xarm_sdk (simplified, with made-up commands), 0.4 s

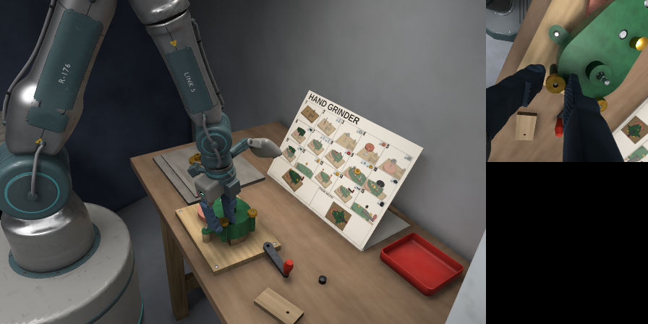R 368 -172 112, 14 -2 -99, 98 -11 14, 30. Base. Camera -213 -674 759, 66 52 -54, 62 -78 1
arm.set_servo_cartesian([367.6, -171.5, 112.5, 171.7, 0.1, 83.9])
arm.set_gripper_position(284)
base.move(0.0, 0.0, 0.0)

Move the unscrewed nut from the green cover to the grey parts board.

arm.set_servo_cartesian([364.3, -179.1, 112.1, 171.5, -0.2, 50.3])
base.move(0.1, -0.2, 0.0)
